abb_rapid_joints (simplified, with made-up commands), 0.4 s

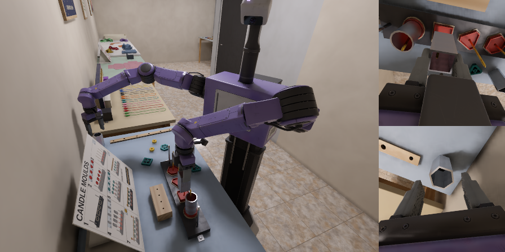R joints 118 64 29 53 98 83 -146, 490 -650 116, 0 0 -100, 99 16 0, 66. L joints 122 8 56 102 -41 -70 68, 424 -18 157, 0 0 -100, -46 -89 0, 41. Torso joints 767. Base. Camera 826 343 718, -65 -55 -52, -66 75 3
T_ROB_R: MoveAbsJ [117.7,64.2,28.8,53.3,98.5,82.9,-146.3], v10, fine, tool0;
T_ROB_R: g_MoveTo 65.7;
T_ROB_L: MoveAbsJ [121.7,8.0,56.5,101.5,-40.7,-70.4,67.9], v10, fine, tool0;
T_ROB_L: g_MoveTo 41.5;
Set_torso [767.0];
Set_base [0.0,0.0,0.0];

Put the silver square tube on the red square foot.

T_ROB_R: MoveAbsJ [117.6,64.1,28.8,53.3,98.5,82.9,-146.3], v10, fine, tool0;
T_ROB_L: MoveAbsJ [118.4,6.7,54.3,101.4,-45.7,-66.0,68.3], v100, fine, tool0;
T_ROB_L: g_MoveTo 35.4;
